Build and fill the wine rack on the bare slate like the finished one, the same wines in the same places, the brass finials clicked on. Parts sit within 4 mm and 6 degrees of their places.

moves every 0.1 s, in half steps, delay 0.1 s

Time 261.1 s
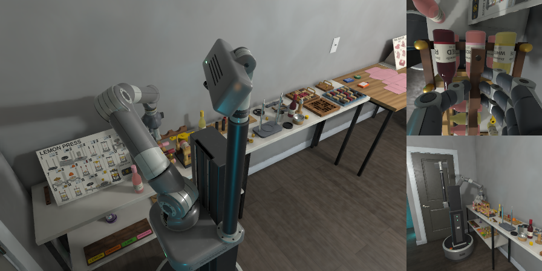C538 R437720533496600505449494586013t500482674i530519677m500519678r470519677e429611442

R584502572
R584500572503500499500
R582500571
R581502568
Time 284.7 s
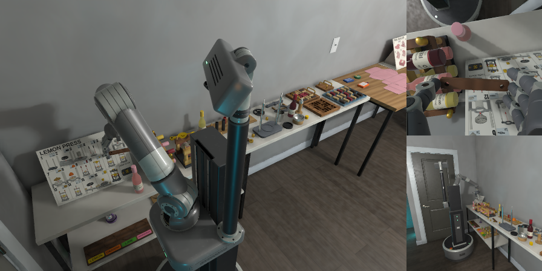C538 R396716503499600502404500472131t500422676i530571679m500577677r470572679e433599422

R572504538501536498500i500501500
R572504536500536500500t500504501
R570504536500536500500
R570504536503536499500t500506501i500499500m500491501r500499500e497506516
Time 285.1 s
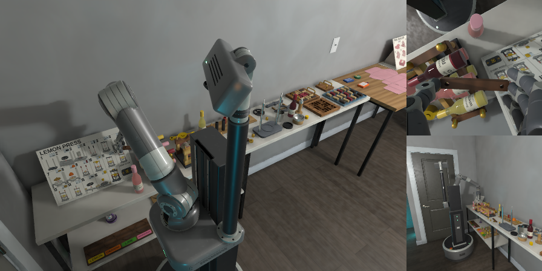C538 R412717511500600502400500500132t500422676i530571679m500577678r470572679e435600426

R570504536503538499500t500507501e494508517
R570506536501538498500e499510523
R570506536500536500500m500492502e500512527
R572504536500536500500t500505501m500492502
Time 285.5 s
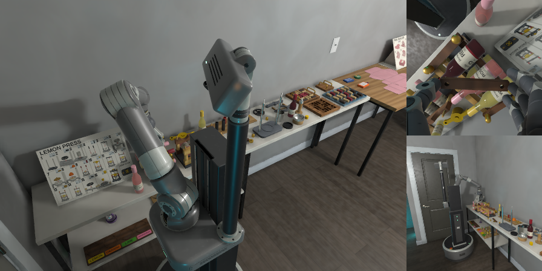C538 R428718519501600503404501529131t500423676i530571679m500577677r470572679e435601430

R570504536501538498500t500504501i500501500m500493502r500501500
R570504536503536499500
R570506536503536499500t500503501m500493501
R572504536500536500500t500504501m500492501
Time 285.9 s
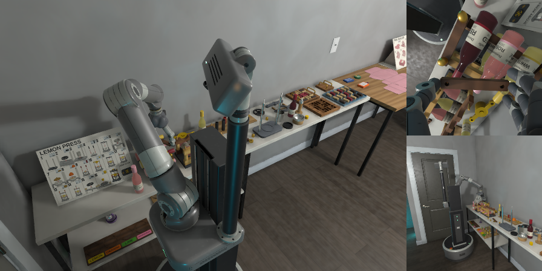C538 R444719527502600503416501555132t500422676i530571679m500577678r470572679e435604437

R570504537500538500500t500506501
R570506537501538498500i500499500r500499500
R569506533501536498500
R563508531502532501500
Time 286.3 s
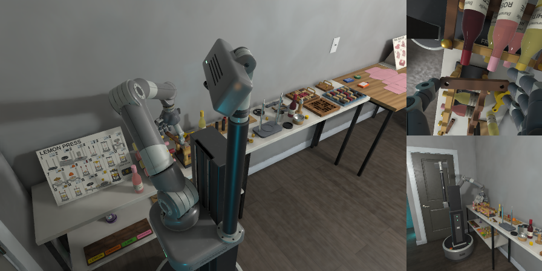C538 R460720535504600501435501576131t500422676i530571679m500577677r470572679e436609446

R556514529502528501500t500505501
R534524517500516500500i500501500r500501500e497526528
R513528506501506498500t500504501m500493502
R500518500
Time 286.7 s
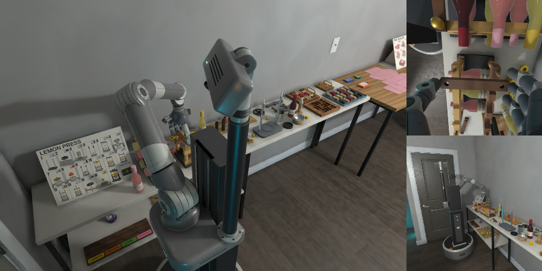C538 R470725540504600501449501586132t500422676i530571679m500577677r470572679e437614454

hold
Rt500505501m500492501
Rt500507501i500499500r500499500
R498500499
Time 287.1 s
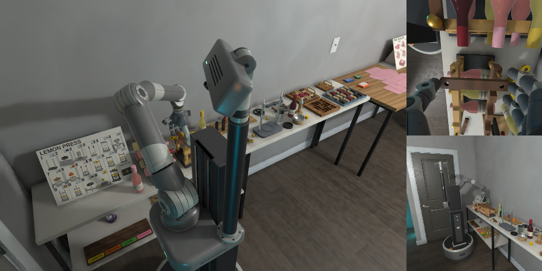C538 R470726540504600501450501586131t500422676i530571679m500577678r470572679e436615455

R490506497499500502500
R483510494t500506501
R487512496t500505501m500492502
R494510498t500504501i500501500m500493502r500501500
